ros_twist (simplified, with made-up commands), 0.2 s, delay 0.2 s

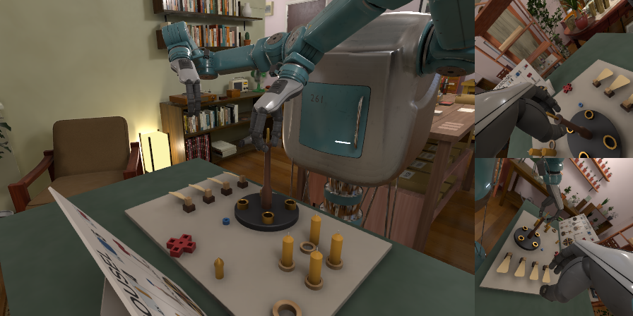R 407 -268 230, 0 0 -100, 42 91 0, 35, tips 15 22 124, 21 72 125, 4 72 125. L 396 2 191, 0 -1 -100, -100 -7 0, 26, tips 15 -27 125, 24 -67 125, 6 -68 125. Base. Camera 842 392 382, -63 -69 -36, -74 68 -2

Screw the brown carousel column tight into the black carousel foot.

right_twist: {linear: {x: 0.000, y: 0.000, z: 0.000}, angular: {x: 0.00, y: 0.00, z: 0.00}}
right_gripper: {position: 0.035}
right_thumb: {thumb_x: 0.000, thumb_y: 0.000, thumb_z: 0.000}
right_index: {index_x: 0.000, index_y: 0.000, index_z: 0.000}
right_middle: {middle_x: 0.000, middle_y: 0.000, middle_z: 0.000}
left_twist: {linear: {x: 0.001, y: 0.000, z: 0.002}, angular: {x: -0.03, y: 0.00, z: 1.51}}
left_gripper: {position: 0.026}
left_thumb: {thumb_x: 0.000, thumb_y: 0.000, thumb_z: 0.000}
left_index: {index_x: 0.000, index_y: 0.000, index_z: 0.000}
left_middle: {middle_x: 0.000, middle_y: 0.000, middle_z: 0.000}
cmd_vel: {linear: {x: 0.000, y: 0.000}, angular: {z: 0.00}}
